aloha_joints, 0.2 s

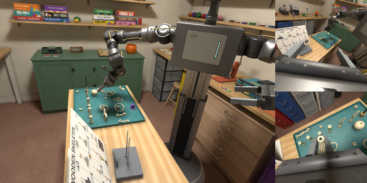R joints 41 79 -74 125 -82 -65 21, 338 -592 190, 33 -58 -75, -87 -50 0, 21. L joints 84 56 -84 97 -33 52 -117, 526 183 467, -13 -95 -28, -99 13 0, 110. Torso joints 874. Base. Camera 1179 77 726, -81 -36 -45, -44 89 8
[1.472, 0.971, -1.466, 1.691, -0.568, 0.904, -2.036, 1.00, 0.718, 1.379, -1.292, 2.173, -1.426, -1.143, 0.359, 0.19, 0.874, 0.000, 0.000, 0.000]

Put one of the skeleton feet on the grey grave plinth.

[1.473, 0.971, -1.466, 1.688, -0.569, 0.906, -2.037, 1.00, 1.029, 1.309, -1.624, 2.170, -1.470, -1.129, 0.451, 0.11, 0.874, 0.000, 0.000, 0.000]
